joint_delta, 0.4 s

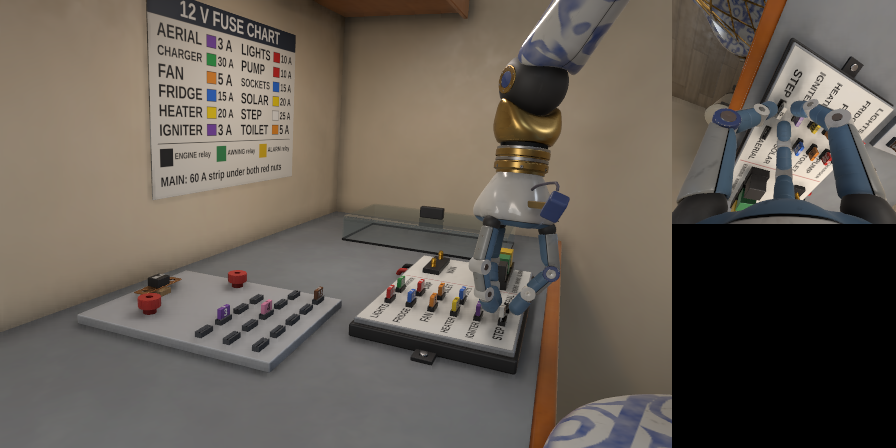R joints 31 10 2 131 9 45 -50, 338 -124 53, -3 15 -99, 97 23 1, 19, tips 0 -17 147, 15 9 147, -15 9 147. Torso joints 503. Base. Camera 145 435 254, 61 -76 -21, -77 -63 5

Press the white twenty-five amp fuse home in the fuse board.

R503511500499505497492501t500500500i501500500m500500500 B500500500
